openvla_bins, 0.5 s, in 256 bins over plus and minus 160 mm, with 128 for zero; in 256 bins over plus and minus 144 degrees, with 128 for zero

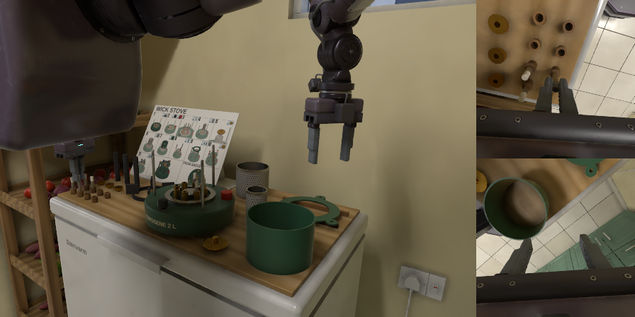R 192 -5 681, -2 97 25, 94 -7 34, 69. L -510 58 1032, -2 97 26, -41 23 -88, 9. Base. Camera 407, 2 -97 -25

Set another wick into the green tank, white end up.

128 128 128 128 128 128 160 176 90 119 128 130 128 16 128 128 128
